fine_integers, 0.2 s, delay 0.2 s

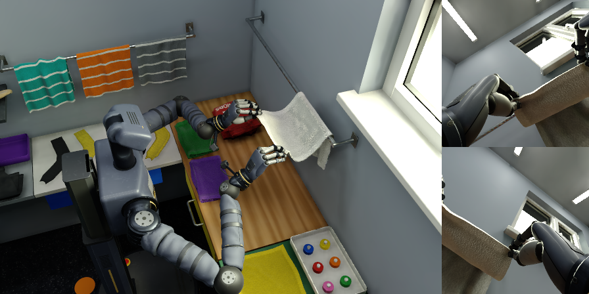R 572 -133 1283, 99 14 -2, 2 1 100, 0, tips 16 36 125, 21 49 125, 9 51 126, -13 47 122, -28 49 109. L 560 69 1283, 98 -19 -2, 1 12 -99, 0, tips 15 -41 125, 21 -53 126, 3 -48 126, -12 -47 122, -28 -49 109. Base. Camera 108 -1082 2397, 18 67 -73, 96 -26 -1
57155,-13260,128282,11488,13327,12937,0,1562,3583,12508,2121,4914,12528,854,5067,12617,-1260,4711,12179,-2806,4901,10938,56009,6876,128273,-10294,14055,-12575,0,1520,-4055,12467,2115,-5258,12611,303,-4845,12599,-1249,-4706,12174,-2793,-4947,10925,0,0,0

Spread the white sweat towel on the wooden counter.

56734,-13308,129014,11563,13436,12981,0,2040,7824,10133,1829,2651,11363,473,3809,11927,-1261,4706,12180,-2787,4957,10935,55601,6828,129051,-10468,14144,-12518,0,2129,-8135,10045,1917,-2877,11406,505,-3511,11784,-1249,-4700,12175,-2784,-4944,10926,-2,0,1
